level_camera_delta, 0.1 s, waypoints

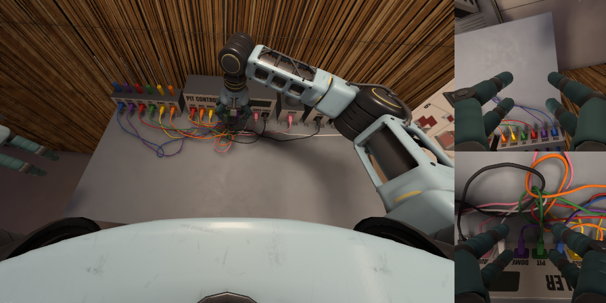R 23 456 371, 0 100 4, -100 0 5, 48, tips 19 -32 131, 19 32 131, -19 31 131, -19 -29 131. L -417 330 145, 0 100 0, -95 1 30, 40, tips 19 28 131, 19 -28 131, -19 -29 131, -19 28 131. Base. Head 0 63. Camera 542, 0 89 45, 100 0 0

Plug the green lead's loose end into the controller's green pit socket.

R531486483499501500494t500502500i500497500m500498500r500501500 L501500501500500500501t500500500i500500500m500500500r500501500 B500500499
